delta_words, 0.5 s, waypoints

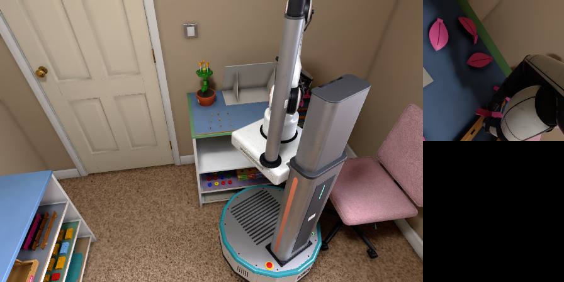R 507 899 1421, -8 97 -25, 91 17 38, 0, tips 19 52 176, 23 83 178, 9 64 89, -14 61 80, -32 60 72. Base. Camera 1766, -2 67 74, 100 4 0

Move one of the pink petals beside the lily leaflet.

R left 9 down 4 away 18 tipnear 11 ccw 29 tipright 10 open 1t501507498i501492498m500500500r500500500l501500500 B500500500
